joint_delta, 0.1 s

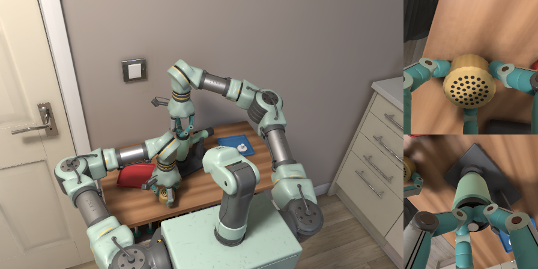R joints 107 16 -88 74 -120 126 -104, 546 -63 1004, -1 0 -100, 50 -86 0, 0, tips 0 -3 144, 5 6 145, -10 -6 145. L joints 87 19 -84 113 -131 118 109, 413 31 843, 0 0 -100, 56 83 0, 48, tips 0 31 146, 28 -17 146, -28 -16 146. Torso joints 249. Base. Camera -346 254 1821, 69 -31 -66, -36 -93 6

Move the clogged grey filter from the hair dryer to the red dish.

R500501500500500500500500t500507496i488490492m520500491 L494499496499495495502485t501479491i473516486m524513489
